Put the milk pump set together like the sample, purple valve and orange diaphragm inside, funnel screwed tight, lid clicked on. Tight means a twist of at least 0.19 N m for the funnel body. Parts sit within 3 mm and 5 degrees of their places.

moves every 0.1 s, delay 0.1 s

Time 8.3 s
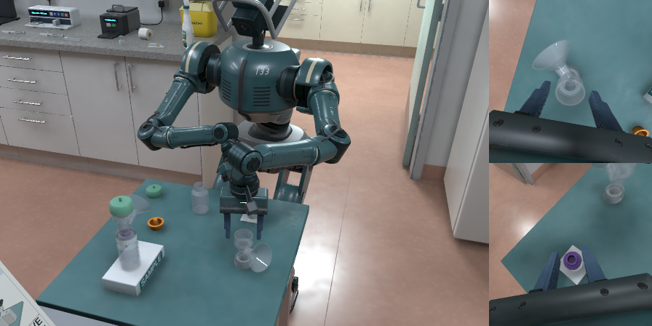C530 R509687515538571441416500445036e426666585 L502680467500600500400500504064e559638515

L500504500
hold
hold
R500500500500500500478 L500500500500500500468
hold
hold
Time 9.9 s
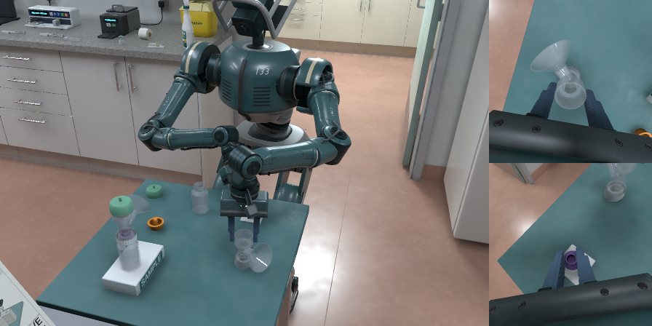C530 R509689515538571441416500445019e426668586 L502681467500600500400500504046e559639515

R492464505501503500500 L500478502
R482459509501506500500 L502472504
R468464516500508501500 L505468509e507481497
R457473521500510501500 L507466514e514477498
R451481523500510500500 L509467519e519477499
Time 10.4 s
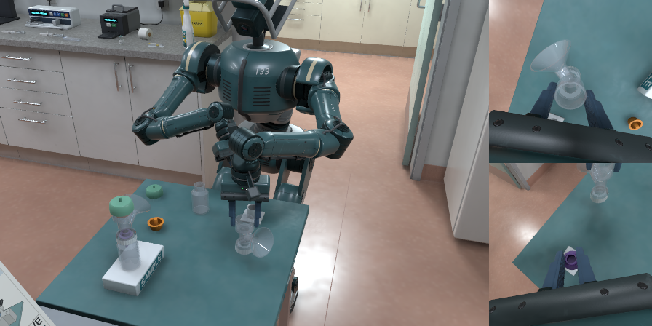C530 R501671519533572439412500453019e421660584 L503669469500600499400500504046e561633514

R449486524501510500500 L511470522
R449491525501509500500 L512477523
R451495523500508500500 L512484523e522476503
R460498519500506500500 L509492519e521474504
R472500514500504500500 L508497514501500500500e514489503
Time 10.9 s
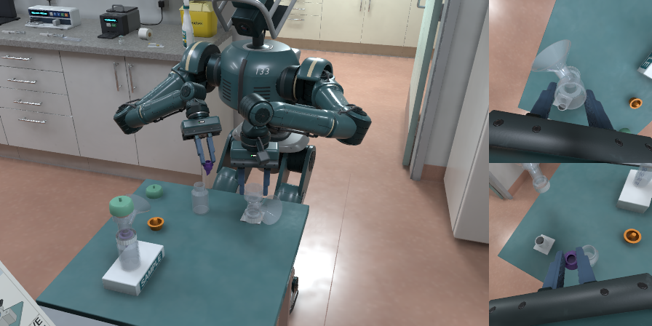C530 R474663532522571434405500469019e403658600 L508655481500600499400500504046e572622515

R485501507 L504500507e506499501
L501500502e501500500
Le500500500
hold
R501501498
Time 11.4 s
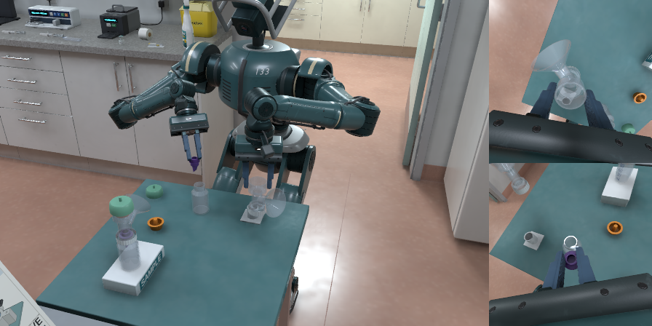C530 R466663536520571433404500472019e398658607 L510654485500600500400500504046e576620516

R503501489
R506501479
R508504473
R509507473
R506512482
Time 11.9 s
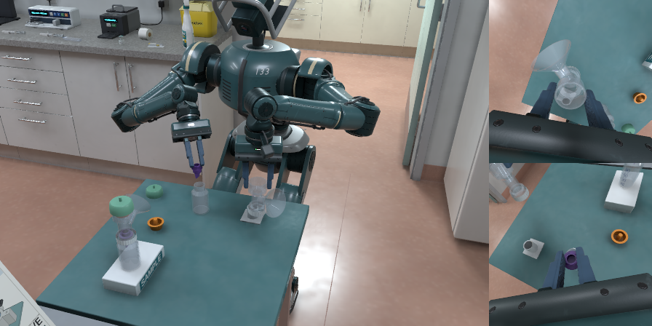C530 R469665526520572433404500472019e401658601 L510654485500600500400500504046e576620516

R502515492
R500516498
R500516500
R500514500
R499511500
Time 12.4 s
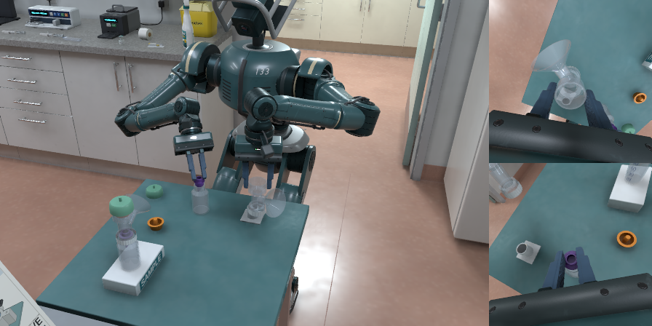C530 R470673523520571433404500472019e404662601 L510654485500600500400500504046e576620516

R499506500
R500502500
hold
hold
R500500500500500500517
hold
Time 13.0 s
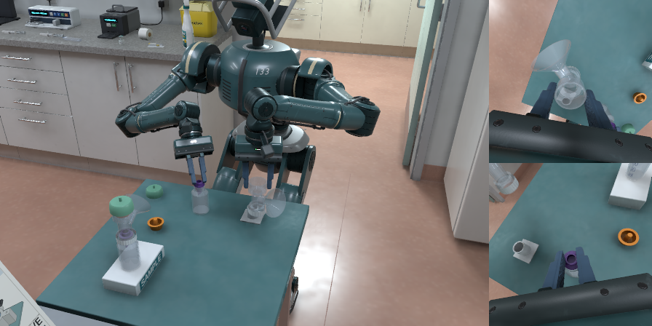C530 R470675523520572433404500472019e404663602 L510654485500600500400500504046e576620516

hold
hold
R498499506
R495496517
R493497522496497498540
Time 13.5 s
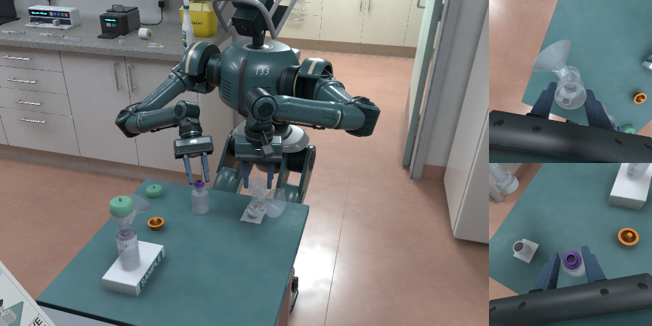C530 R470675524520572433404500472036e403663603 L510654485500600500400500504046e576620516

R491502518490491494540
R490507512485487491540 L500500500
R491511508482486490500
R493513504480486490500
R495515501479488490500
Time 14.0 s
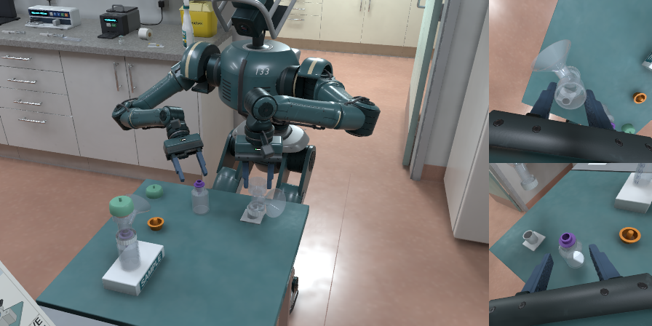C530 R465677533539553425411504456064e394667627 L510654485500600500400500504046e576620516

R498514498481491491500
R500511495485494493500
R501506495491496496500
R501502498496498499500
hold
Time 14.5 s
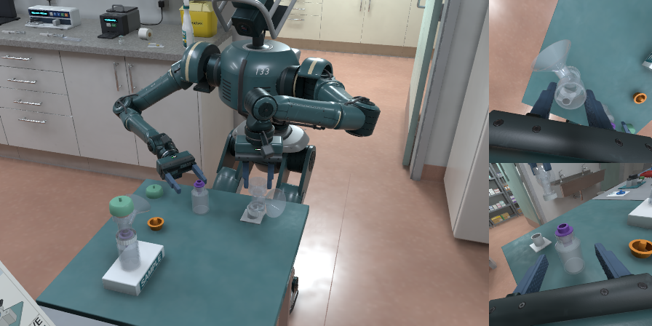C530 R464684532557523422419501441077e392666637 L510654485500600500400500504046e576620516

R500500500
hold
R503500498 L497494504500499500500e499491501
R507502494 L492483511500498500500e497482502
R510503491 L485471522500495500500e493469504
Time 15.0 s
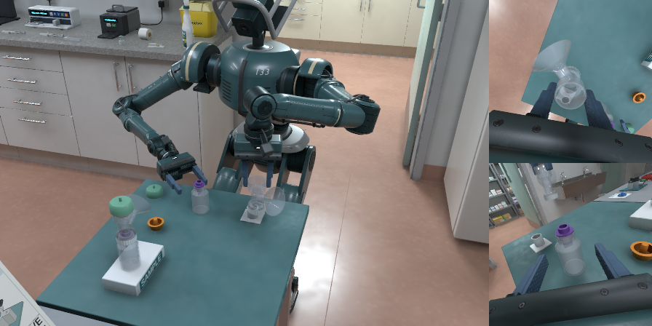C530 R465684531558523422420500441077e392666637 L509652486500600500400500503046e576618516

R510504489 L479464532500492500500e488462506
R510503489 L474464539500489500500e484462508
R508503489 L470471544501486500500e480467509
R506503491 L468485548501483500500e477477507
R505502494 L467501549501482500500
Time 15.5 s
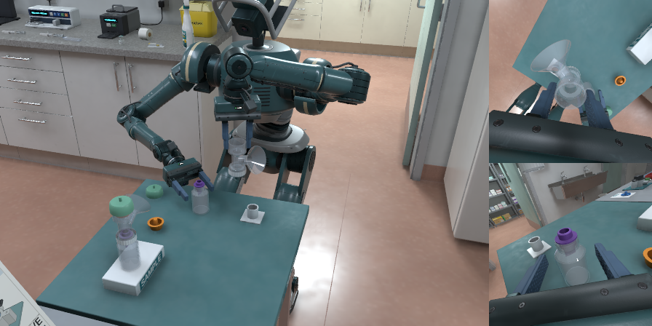C530 R471686525558523422420500441077e397672631 L495635506500600499402500482046e569600519

R503501496 L469517546501483500500
L472532541501485500500
L478538532501489500500
L485535522501493500500
R500500500500500500460 L492523512500496501500
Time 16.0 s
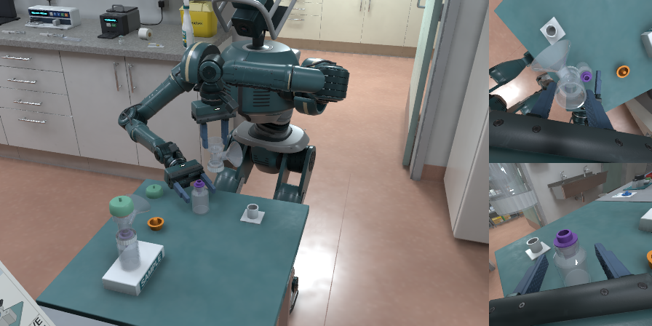C530 R472686524558523422419500441077e398674629 L480648528501600500410501457046e556598520

R500500500500500500460 L497510505
R500500500500500500462
hold
hold
hold
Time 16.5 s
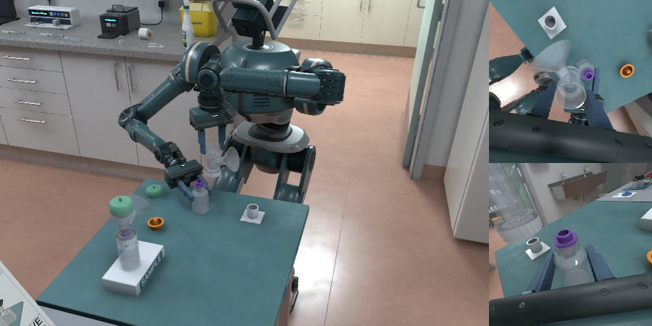C530 R472686524558523422419500441050e398674629 L479653530500600500411500454046e554600519

hold
hold
L490500493
L481501487
L478506486
L480509488
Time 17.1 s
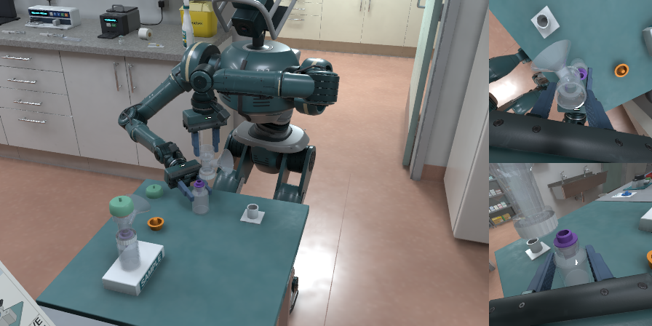C530 R472686524558523422419500441049e398674629 L474653526500600500411500455046e550601519

L488511492
L496512497
L500511499
L500509500
L500506500
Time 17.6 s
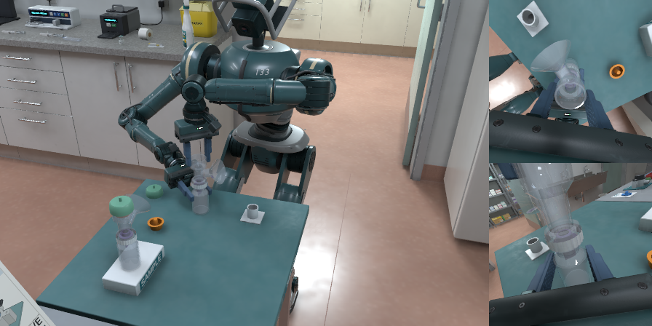C530 R472686524558523422419500441049e398674629 L469659523500600500411500455046e545604519

hold
hold
hold
L500501499500513500500
L500501499500529500500
L500501499500543500500
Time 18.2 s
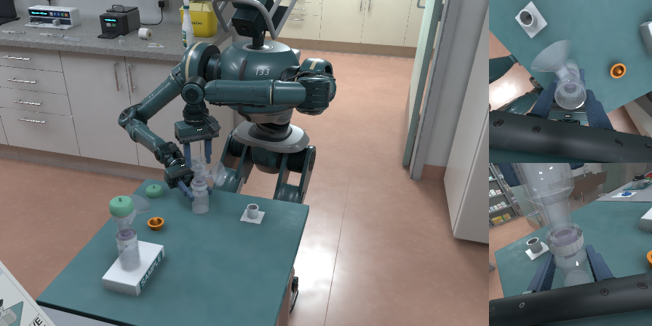C530 R472686524558523422419500441049e398674629 L469660524500600500408500462046e545605519

L500501500499553500500
L500501500499557500500
L500501499499558500500
L500501499499558500500e499504499
L500501499499558500500
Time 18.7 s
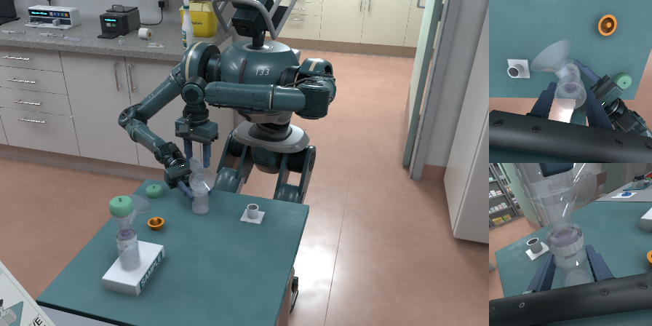C530 R472686524558522421419500441049e398674629 L469660524500600500417500556046e544610518

L500501500499558500500
L500501500498558500500
L500501500498558500500
L500501499498558500500
L500500499498558500500
